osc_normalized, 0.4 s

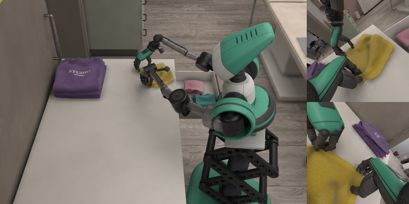R 647 -412 818, 1 0 -100, 81 59 1, 48, tips 15 15 124, 21 79 125, 4 78 125, -13 79 122, -28 81 109. L 565 -272 817, 0 -3 -100, -41 91 -2, 1, tips 15 -38 124, 21 -52 126, 4 -56 125, -13 -47 122, -28 -49 109. Base. Camera 134 1310 2139, 19 -72 -67, -97 -26 1

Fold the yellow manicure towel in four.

[0.002, 0.002, -0.026, -0.001, 0.008, 0.000, -0.01, 0.000, 0.000, 0.000, 0.006, -0.002, 0.000, 0.000, 0.000, 0.000, 0.000, 0.000, 0.000, 0.000, 0.000, 0.000, 0.005, -0.003, -0.001, -0.006, -0.004, -0.001, 1.00, 0.000, 0.000, 0.000, 0.000, 0.000, 0.000, 0.000, 0.000, 0.000, 0.000, 0.000, 0.000, 0.000, 0.000, 0.000, 0.000, 0.000, 0.000]
